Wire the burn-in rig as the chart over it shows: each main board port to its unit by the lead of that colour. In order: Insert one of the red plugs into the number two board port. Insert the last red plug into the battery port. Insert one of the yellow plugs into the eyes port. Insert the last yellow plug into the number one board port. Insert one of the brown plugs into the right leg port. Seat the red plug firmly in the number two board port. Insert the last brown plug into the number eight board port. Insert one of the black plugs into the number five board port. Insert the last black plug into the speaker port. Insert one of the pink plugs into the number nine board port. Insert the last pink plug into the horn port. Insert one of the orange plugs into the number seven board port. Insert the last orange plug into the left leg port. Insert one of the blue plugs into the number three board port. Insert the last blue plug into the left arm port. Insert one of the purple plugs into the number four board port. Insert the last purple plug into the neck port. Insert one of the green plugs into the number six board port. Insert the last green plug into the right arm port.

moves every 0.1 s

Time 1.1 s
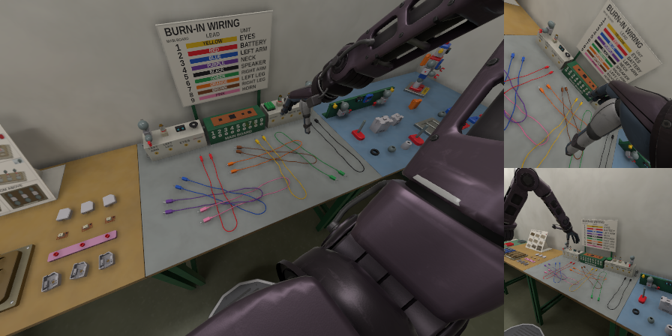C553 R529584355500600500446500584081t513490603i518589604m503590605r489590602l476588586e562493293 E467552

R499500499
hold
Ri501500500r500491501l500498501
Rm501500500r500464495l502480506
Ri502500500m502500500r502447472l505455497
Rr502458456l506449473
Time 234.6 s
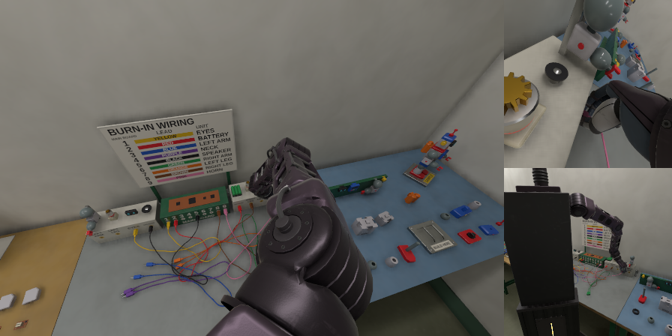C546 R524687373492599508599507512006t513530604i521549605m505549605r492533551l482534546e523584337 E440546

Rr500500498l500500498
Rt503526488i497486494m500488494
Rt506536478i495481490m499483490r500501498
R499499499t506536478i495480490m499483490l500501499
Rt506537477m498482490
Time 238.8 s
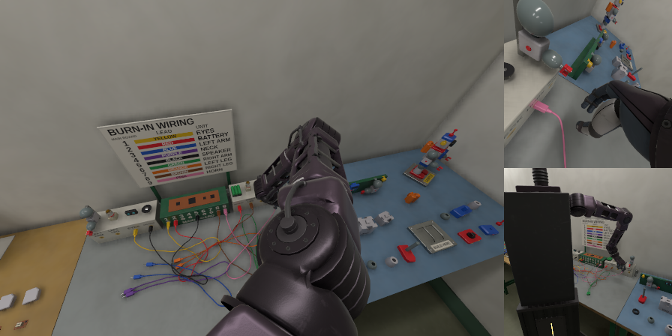C546 R529674356492599509599507513023t512522604i520557605m505557605r492534555l482533549e538570338 E440546

R504491480l500500501
R502496491
hold
hold
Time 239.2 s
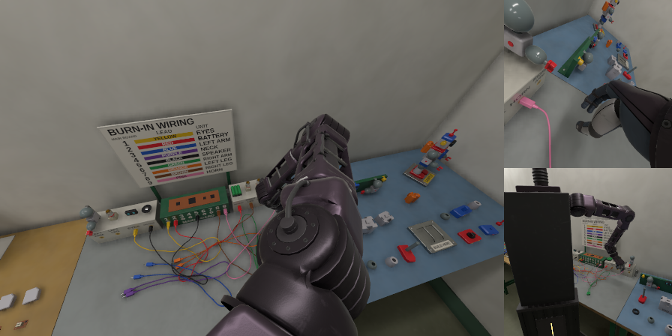C546 R530672351492599509599507512023t512522604i520557605m505557605r492534556l482533550e541568338 E440546

hold
R484500497500492500500
R469500495500483499500
R453500492500475499500
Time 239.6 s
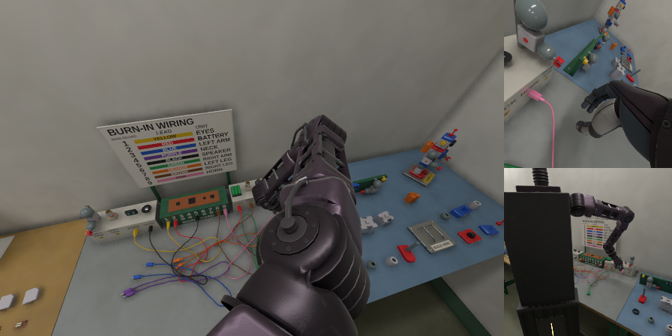C546 R525672350491599508597507522023t512522604i520557605m505557605r492534556l482533550e538570338 E440546

R445500491501470499500
R441500489501468499500e468512505
R440500488501467499500
R440500486501468499500
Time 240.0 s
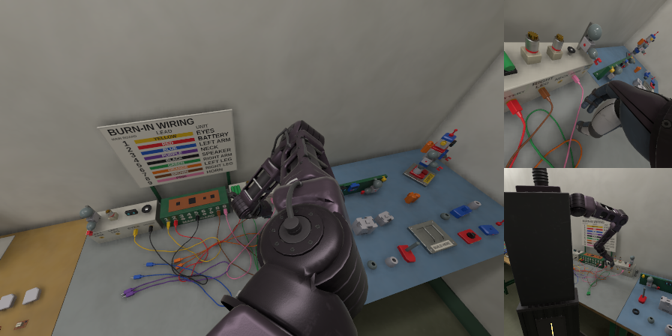C546 R503672347490599504580505560023t512522604i520557605m505557605r492534556l482533550e527574340 E440546

R442500486501468500500
R442500484501468500500
R442499484502467500500
R442500483502467500500
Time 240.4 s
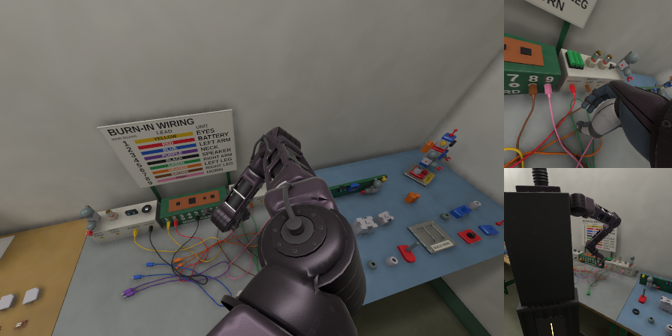C546 R480672341490599501547504588023t512522604i520557605m505557605r492534556l482533550e514579340 E440546

R443500482501468500500e465505496
R442501479501469500500e463505494
R441501476501469501500e462504492
R443503470501471501500
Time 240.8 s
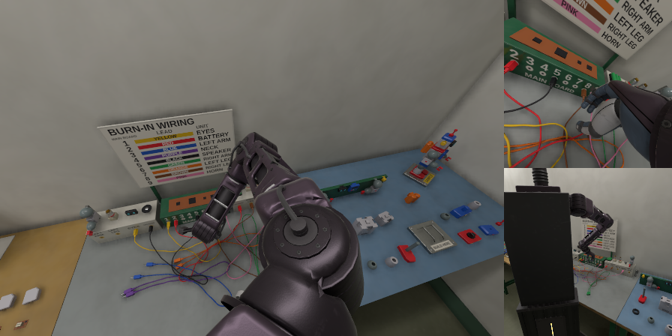C546 R458673334490600499506502600023t512522604i520557605m505557605r492534556l482533550e499581338 E440546

R447504465501473501500
R451507459501476501500
R455510457501480501500
R465516462500485500500
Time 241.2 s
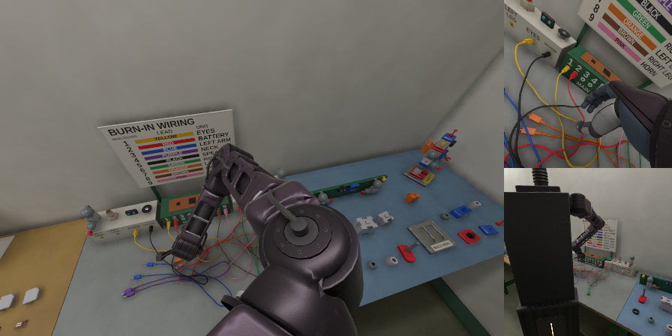C546 R438675319490599497473501596023t512522604i520557605m505557605r492534556l482533550e485586331 E440546

R475519471500489500500
R488514484
R496506493
hold
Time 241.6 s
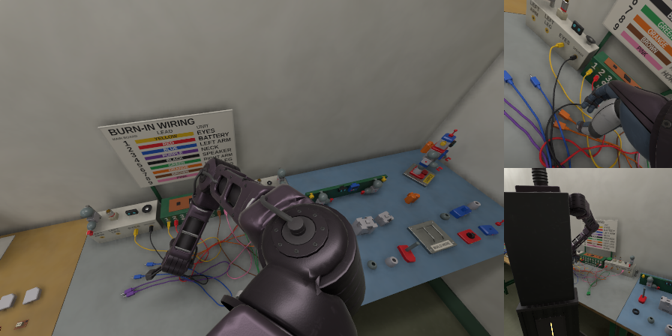C546 R432681312491600496464501593023t512522604i520557605m505557605r492534556l482533550e479590326 E440546

hold
hold
R499500498500507500500
R498501496500515500500e491505491
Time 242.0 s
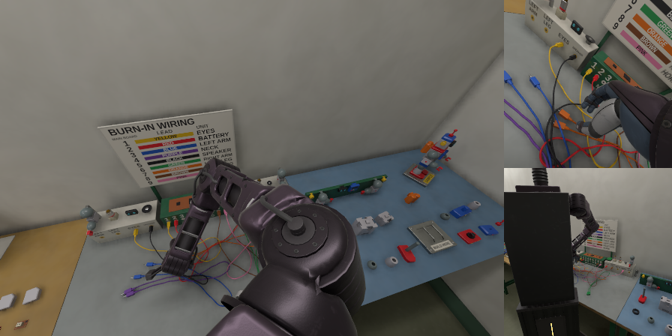C546 R432681312491599496464501593023t512522604i520557605m505557605r492534556l482533550e479591325 E440546

R497502494500523500500e483505486
R496502494501527500500e476502482
R495502494501529500500e473500479
R495502494501530500500e474499478
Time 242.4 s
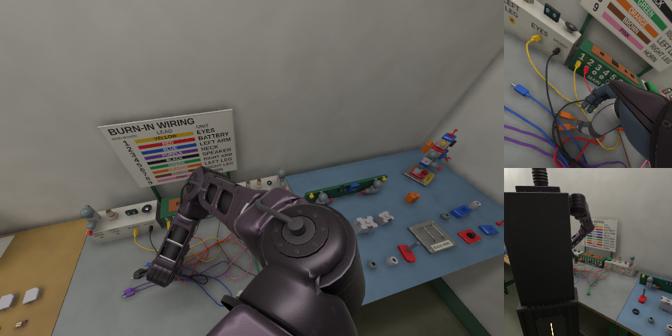C546 R430682310489599499500501600023t512522604i520557605m505557605r492534556l482533550e470592319 E440546

R496502493500530500500e475499477
R496502493500530500500e477499477
R496501494500526500500e482499480
R497501495501521500500e489502484
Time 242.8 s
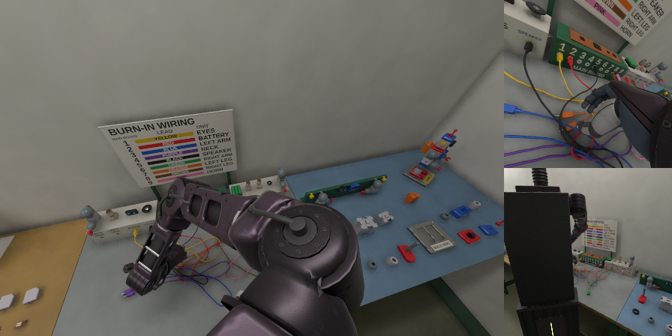C546 R429683308490599504538501592023t512522604i520557605m505557605r492534556l482533550e462591310 E440546

R498501497500512500500
hold
hold
R500499499
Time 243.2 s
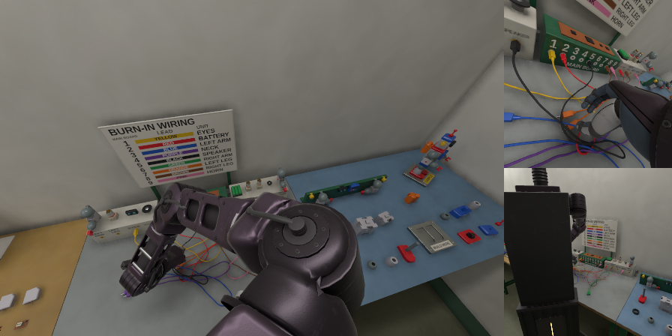C546 R428683308490599504548501588023t512522604i520557605m505557605r492534556l482533550e461592308 E440546

R500499499501500500500
hold
hold
R501501501500494500500t500502500i499498500m500499500
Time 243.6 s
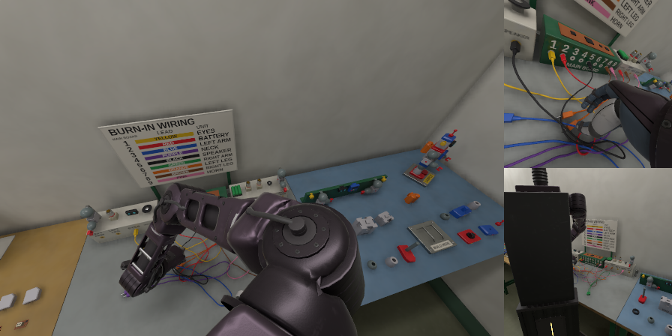C546 R428683308490599505548500588023t512522604i520557605m505557605r492534556l482533550e461592308 E440546

R501502503500487500500t501507499i499495499m500497499r500500498l500500499
R502503506500480500500t500502500i500498500m500499500r500500499l501500500
R503504508500476500500t500498500i500501500r500500501
R504506509500475499500r500500501
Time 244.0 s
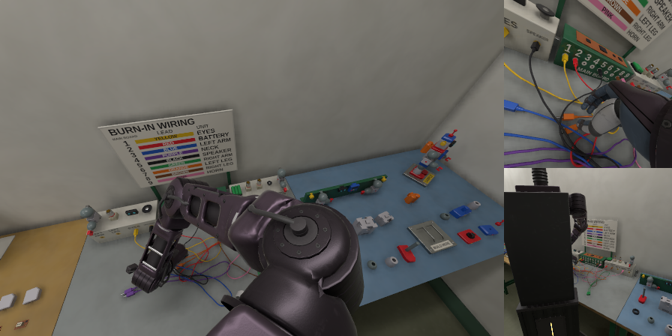C546 R429685311489599502522500597019t513524604i520555605m505556605r492534555l483533550e462591311 E440546

R504508508500475499500
R503509508500475500500
R503511509500475500500e515505513
R504516510500475500500e522513513
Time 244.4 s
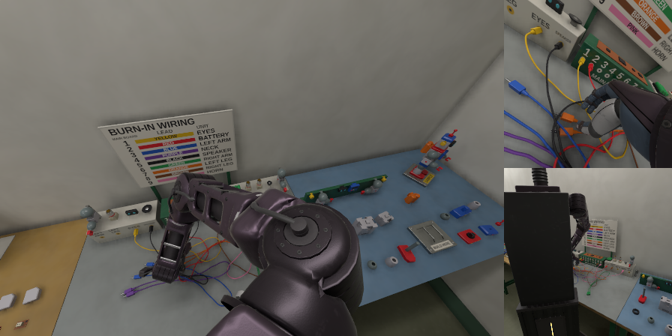C546 R430689314490600499488500599021t513522604i520556605m505556605r492534555l483533550e466590315 E440546

R504521510500476500500e525518510
R503521506500483501500e520518503
R502516502500491501500e512515498
R502509495e506509497
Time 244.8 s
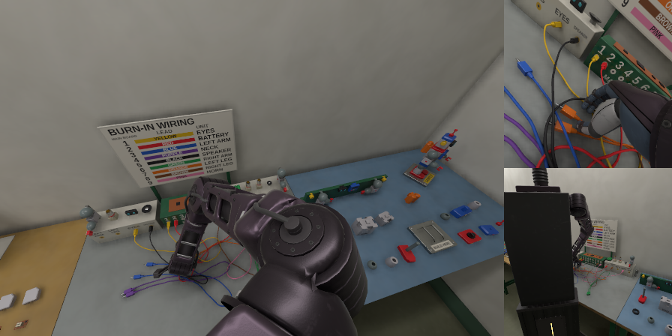C546 R431696316490599497469500595021t513522604i520556605m505556605r492534555l483533550e473597317 E440546

R501504491
R497501492
R493500496
R489500497
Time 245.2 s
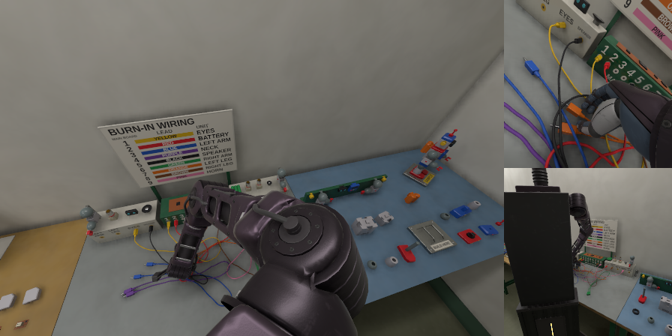C546 R429697315490599497469500595021t513522604i520556605m505555605r492534555l483533550e473598316 E440546

R488500496m500501501
R491500496
hold
hold
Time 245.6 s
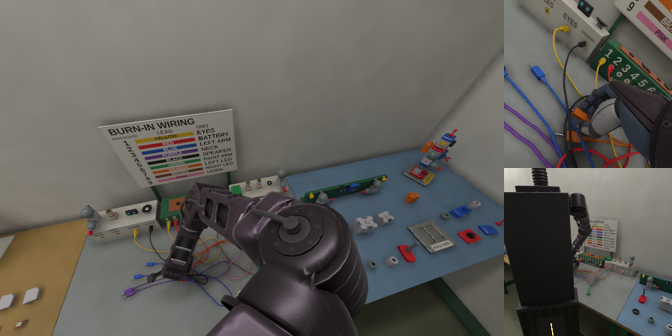C546 R427697314490599497469500595021t513522604i520556605m505555605r492534555l483533550e471598314 E440546

Rm501502501
hold
R499500499
R498501499
R497501499
hold
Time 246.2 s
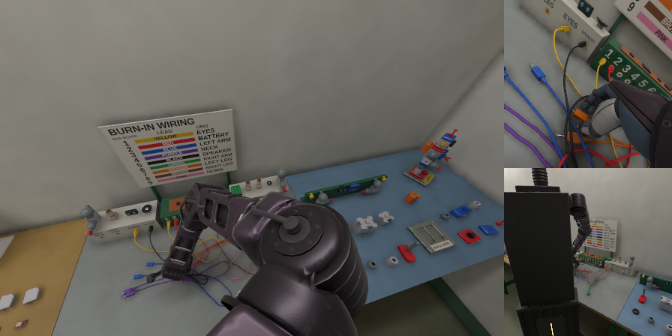C546 R426697314490599497469500595021t513522604i520556605m506555605r492534555l483533550e471598314 E440546

Rm500503502
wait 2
Rt500501500i500498500m500500501
R500501499t500504500i500495500m500496500
Rm500495500
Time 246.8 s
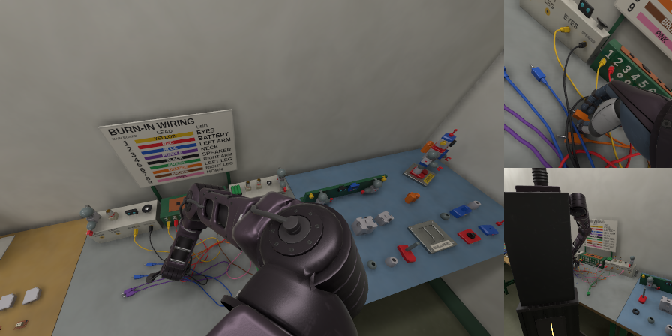C546 R426697314490599497469500595016t513524604i520553605m505554605r492534555l483533550e470598313 E440546

Rt500503500i500495500m500495500
Rt500503500i500495500m500495500
Rt500503500i500495500m500495500
Rt500499500m500495500
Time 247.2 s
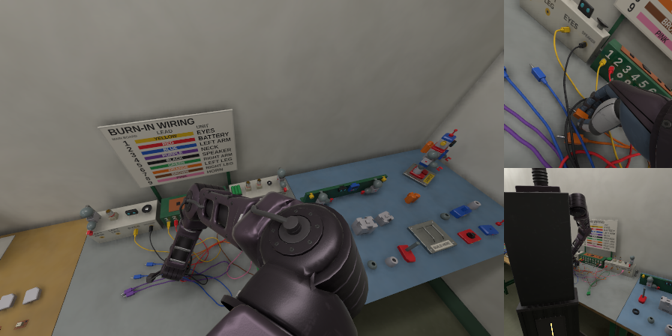C546 R426697314490599497469500595010t513526604i520548606m506548605r492534555l483533550e471598313 E440546

Rt500504499i500497499m500498499
Rt501512497i499493498m499495498r500500498l500500498
Rt502519494i498491496m499493496
Rt502519493m499492496r500500497l500500498
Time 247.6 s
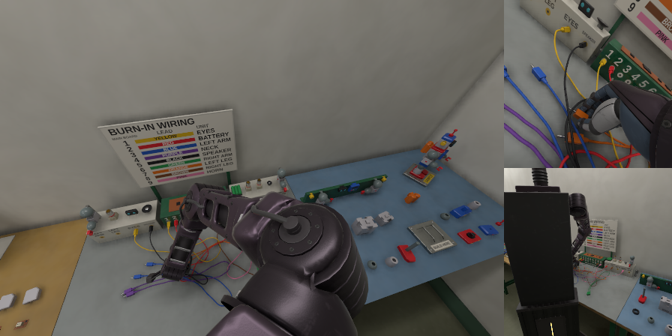C546 R426697314490599497469500595007t512527604i520547605m505547605r492533554l482533548e471598313 E440546

Ri498491496l500500498
Rr500500498
Rt502518494r500500498l501500498
Rr500500498
hold
R501499499r500500498l500500498
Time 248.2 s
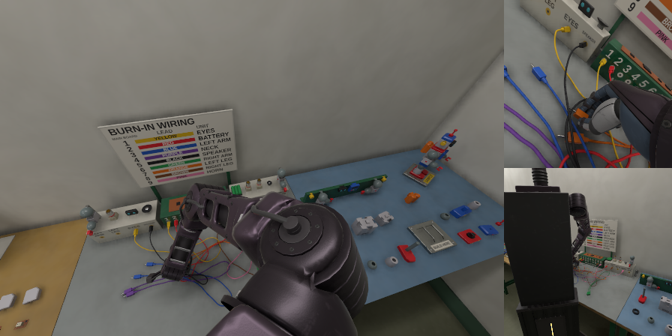C546 R426697314490599497469500595007t513528604i520547605m505547604r492533550l483533546e471599313 E440546

R504497500
R509491502t502517494m500492497r500501498
R516479505t501513496i499493498m500494498l500501499
R521466507501500500500
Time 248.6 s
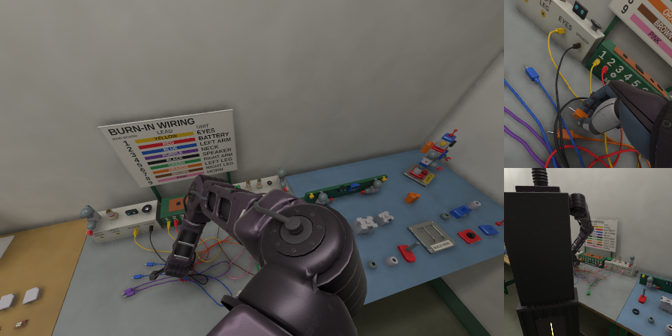C546 R430691315490599497469500595007t512527604i520547606m505548605r492534548l482534544e473596318 E440546

R520457506t501514495i498492497m500493497r500501499
R514454504t502516494i498491496m500492496l500501499
R507458501t502518493i498490496m500491495
R503466500r499501499
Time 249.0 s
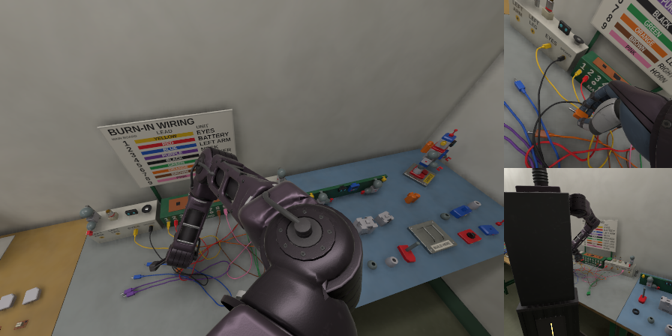C546 R435675316490599497468499595007t512528604i521546605m506548605r492535547l482535543e477584328 E440546

R501481499
Rt503518494
hold
R500499499
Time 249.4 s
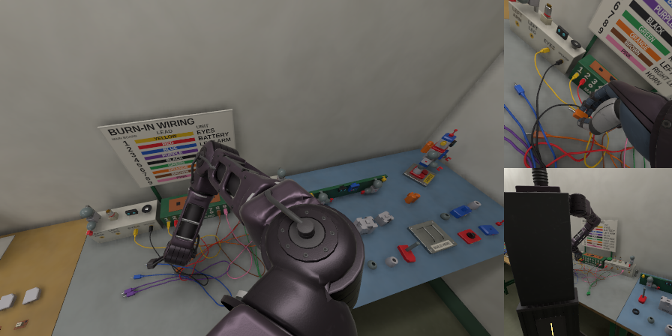C546 R435672317490599497469500595007t512527604i521546605m506548605r491535547l482535543e478580330 E440546

hold
B504504500
B513513500
B522522500
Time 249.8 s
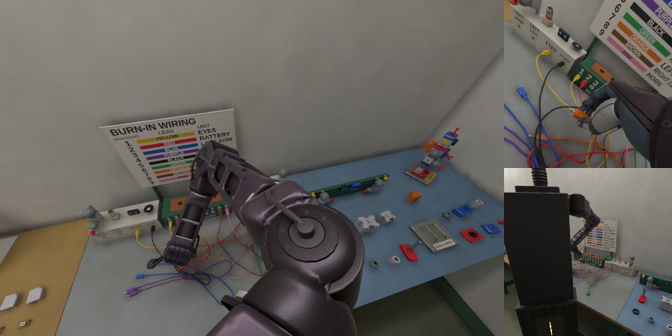C546 R434671316489599497468499595007t512527604i521546605m506548605r491535547l482535543e476580330 E440546

R495501498500500499500 B524524500
Rt504518494i497492497r500501500 B516517500
Rt503513496i498494498m499493497
hold
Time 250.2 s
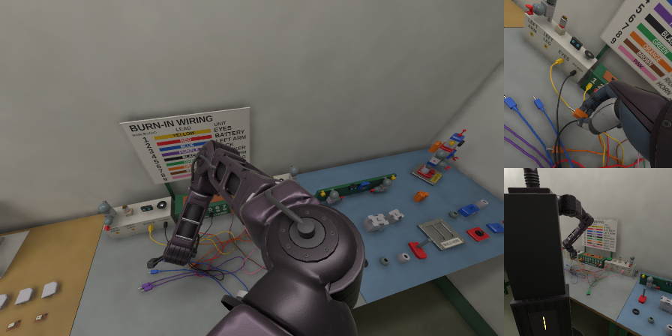C546 R437672317491600497469500595007t513527604i520547606m506547605r491536547l482535543e481580331 E440546

Ri498492497
hold
hold
hold
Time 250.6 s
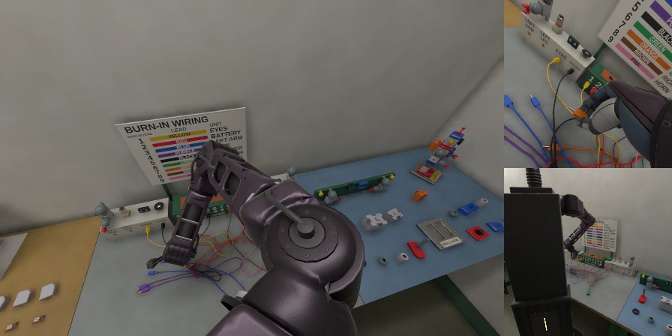C546 R435672316490599497469500595007t514527605i520547606m506547605r491536547l482535543e478580330 E440546

hold
hold
hold
hold
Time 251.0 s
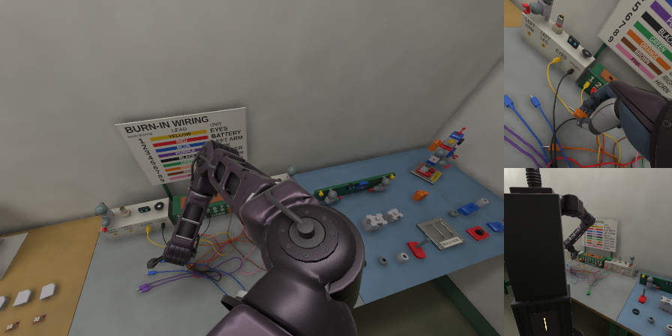C546 R435672317490599497469500595007t514527605i520547606m506547605r491536547l482535543e478580330 E440546

hold
R504499501495506498500
R509499503490513497500
R513499506485519497500
